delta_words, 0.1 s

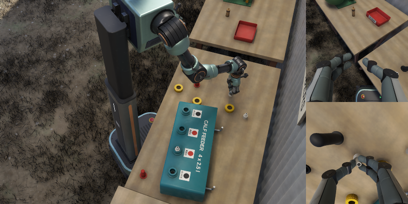R 433 1627 1247, 0 100 0, 35 0 -94, 4, tips 0 -10 145, 12 11 146, -12 11 146. L 145 1452 1682, 55 76 34, 53 -1 -85, 25, tips 0 22 146, 12 -21 146, -12 -21 147. Base. Camera 1685, -2 81 58, 100 3 0

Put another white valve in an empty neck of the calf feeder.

R left 18 up 26 near 13 ccw 2 close 4t500510496i500493497m500493497 L right 0 open 1t500500500i500500500m500500500 B500500500
